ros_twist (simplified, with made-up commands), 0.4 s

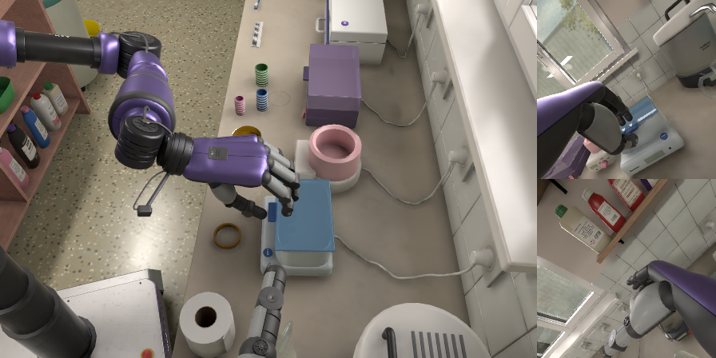R 707 -541 493, 70 69 -17, 65 -72 -23, 168, tips 26 -18 216, 37 182 218, 7 183 219, -22 184 213, -49 181 180. L 739 -132 142, 44 -13 -89, -85 26 -46, 39, tips 26 -49 218, 37 -114 219, 7 -115 219, -22 -116 213, -48 -119 191. Camera 578 -678 1002, 16 58 -79, 96 -27 0

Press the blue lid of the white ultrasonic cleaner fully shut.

right_twist: {linear: {x: 0.000, y: 0.000, z: 0.000}, angular: {x: 0.00, y: 0.00, z: 0.00}}
right_gripper: {position: 0.168}
right_thumb: {thumb_x: 0.000, thumb_y: 0.000, thumb_z: 0.000}
right_index: {index_x: 0.000, index_y: 0.000, index_z: 0.000}
right_middle: {middle_x: 0.000, middle_y: 0.000, middle_z: 0.000}
right_ring: {ring_x: 0.000, ring_y: 0.000, ring_z: 0.000}
right_little: {little_x: 0.000, little_y: 0.000, little_z: 0.000}
left_twist: {linear: {x: -0.016, y: 0.003, z: -0.029}, angular: {x: 0.00, y: 0.00, z: 0.00}}
left_gripper: {position: 0.039}
left_thumb: {thumb_x: 0.000, thumb_y: 0.000, thumb_z: 0.000}
left_index: {index_x: 0.000, index_y: 0.000, index_z: 0.000}
left_middle: {middle_x: 0.000, middle_y: 0.000, middle_z: 0.000}
left_ring: {ring_x: 0.000, ring_y: 0.000, ring_z: 0.000}
left_little: {little_x: 0.000, little_y: 0.000, little_z: 0.000}
